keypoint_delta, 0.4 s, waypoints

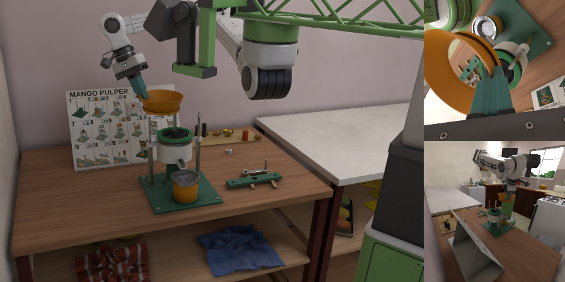R -199 370 1192, 41 90 -14, -86 44 28, 2. Base. Camera 703, 2 40 92, 100 -4 0

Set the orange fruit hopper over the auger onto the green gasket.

R565492606460501445477497456 B500500500
